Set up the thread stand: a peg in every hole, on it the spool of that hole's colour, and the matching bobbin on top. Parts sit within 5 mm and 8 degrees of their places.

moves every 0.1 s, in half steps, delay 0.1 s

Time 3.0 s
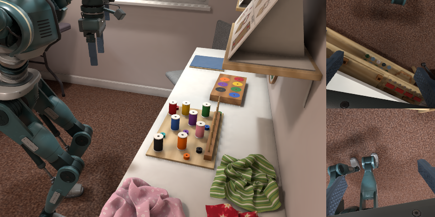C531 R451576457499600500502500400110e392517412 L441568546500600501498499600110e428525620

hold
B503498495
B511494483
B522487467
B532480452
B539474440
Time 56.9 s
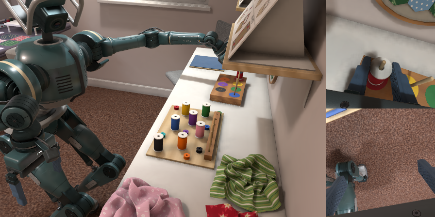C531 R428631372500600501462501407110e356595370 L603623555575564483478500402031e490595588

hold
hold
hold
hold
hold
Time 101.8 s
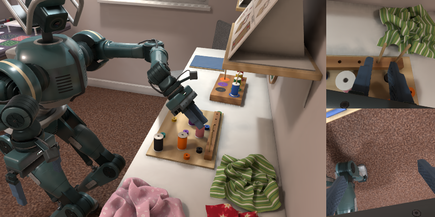C531 R428631372499600501462501407110e356595370 L537619428567565464453500412024e495591523

L513510494
L523522487
L529530482
L531530483501500498493
L525524487
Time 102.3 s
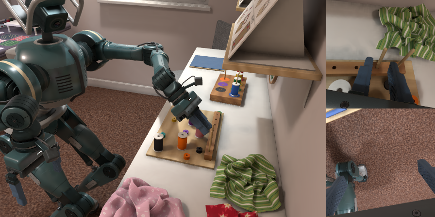C531 R428631372500600501462501407110e356595370 L542624425567565464453500412024e495593521

L518518491
L508508494
L503504497
hold
L502500501
L502500501500500500483
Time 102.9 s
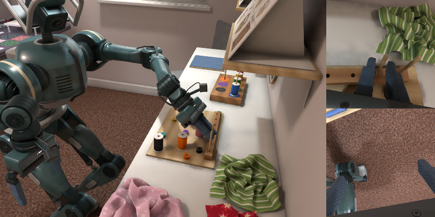C531 R428631372500600501462501407110e356595370 L545627423568564464452500412017e493595517

hold
hold
hold
hold
hold
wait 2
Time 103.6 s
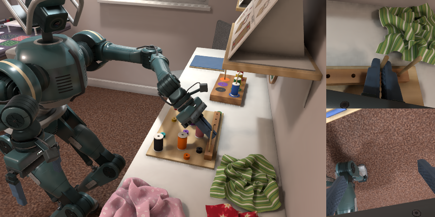C531 R428631372500600501462501407110e356595370 L546627423568564464452500412004e493595517

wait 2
L500488500
L500476500
L500464500
L501456503
L505442516
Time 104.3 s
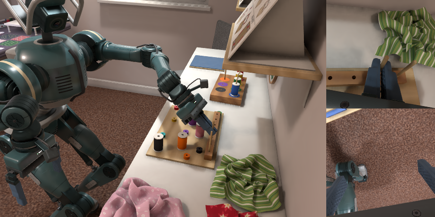C531 R428631372500600501462501407110e356595370 L546623423567564464452500412004e493593517

L509436535
L517444563499498502500e517466556
L522460584499496502500
L527480600500496500500
L528496604500496500500
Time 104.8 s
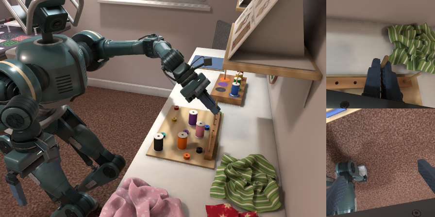C531 R428632372500600501462501407110e356595370 L549609435568564464454500411004e496586528

L527504606
L528510604500496500500
L528512604
L526512604502496501500
L526510604
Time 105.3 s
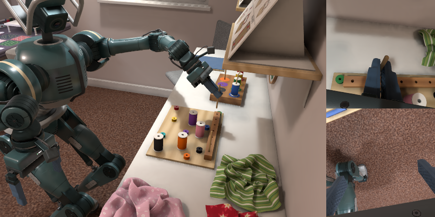C531 R428631372500600501462501407110e356595370 L556610463569564466456500410004e500588554

L528512604500496500500
L528512604499496502500e481508582
L526512604500496500500e475504580
L525510606500496500500
L526512604500496500500
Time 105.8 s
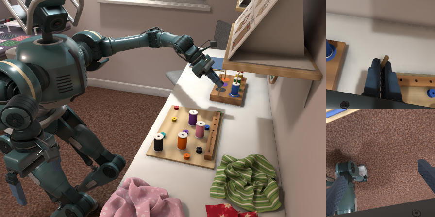C531 R428631372500600501462501407110e356595370 L564612491570564468459500409004e495591577

L526510604500496500500
L527510606500496500500
L528510604500496500500
L530514605502496501500
L530516599502496501500
